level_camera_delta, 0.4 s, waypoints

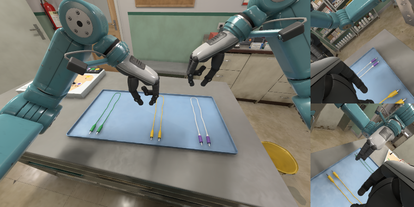R 138 178 290, 0 100 -1, -100 0 0, 10, tips 15 29 124, 15 65 125, 7 43 74. L -29 219 242, 0 100 0, -100 0 0, 8, tips 15 -30 124, 16 -62 126, 6 -44 74. Base. Head 0 43. Camera 391, 0 68 73, 100 0 0

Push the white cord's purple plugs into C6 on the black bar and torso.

R500500500500500500501t500500500i500500500m500500500 L500500500500500500499t500500500i500500500m500500500 B466408477 E501500
